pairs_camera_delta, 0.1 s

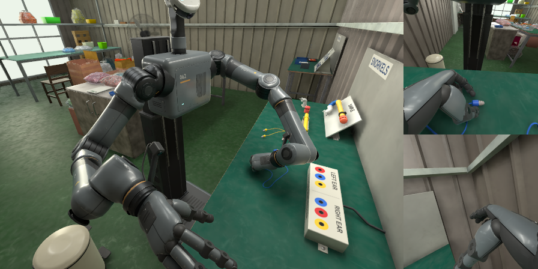R 22 179 317, 86 46 24, 16 20 -97, 96, tips 17 -13 122, 29 106 123, 6 107 125, -18 107 121. L 261 134 841, 24 39 89, 97 -6 -23, 12, tips 17 -26 123, 25 -65 125, 6 -44 75, -13 -40 67. Base. Camera 559, 0 -86 -51

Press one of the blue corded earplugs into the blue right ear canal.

R: position x=+1 y=+1 z=+0 rotation rx=+0.1 ry=+0.0 rz=+0.1 thumb thumb_x=+0 thumb_y=+0 thumb_z=+0 | L: position x=+2 y=+3 z=+2 rotation rx=-0.2 ry=+0.1 rz=-0.2 grip=+1 thumb thumb_x=+0 thumb_y=+0 thumb_z=+0 index index_x=+0 index_y=-2 index_z=+0 middle middle_x=+0 middle_y=+0 middle_z=-1 ring ring_x=+0 ring_y=+0 ring_z=+0 | base forward=+0 left=+0 turn_left=+0.0
